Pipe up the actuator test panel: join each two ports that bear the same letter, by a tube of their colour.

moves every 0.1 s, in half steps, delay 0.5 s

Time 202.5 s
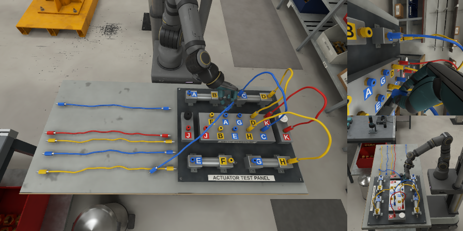C563 R567630328522576438596495527002t515529604i514549605m505538553e515566418

hold
Rt500527488
hold
hold
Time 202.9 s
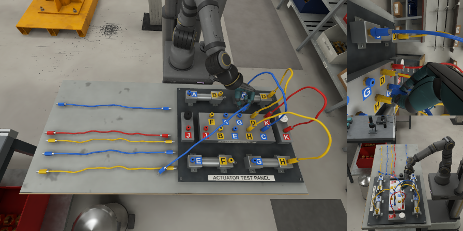C563 R578630328521576438596495527002t516529604i514549605m505538553e525566418

hold
R512502510506492498500
R529504519510484498500
R551500530504482500500
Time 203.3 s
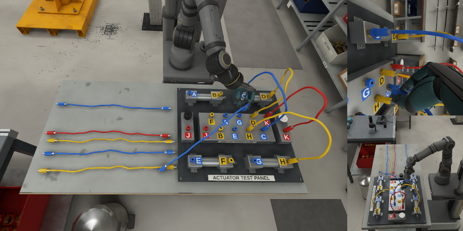C563 R578630328521576438596495527002t516529604i514549605m505538553e524566418

R559498530494488500500t499527487
R522508509492502502500
R473524483496512500500
R453542474500514500500
